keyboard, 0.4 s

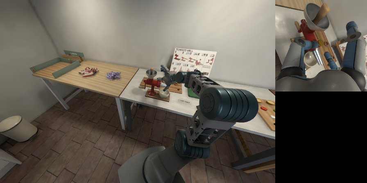R 218 430 666, -19 55 82, 97 -1 23, 35, tips 0 -26 155, 103 0 153, 0 28 157, -104 0 153. Base. Camera 674, 0 66 75, 100 0 0

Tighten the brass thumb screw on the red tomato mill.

> d23 r49 s50 k1 e6 z35 thumb 0 -13 2 index 9 0 -7 middle 0 12 1 ring -9 0 -8
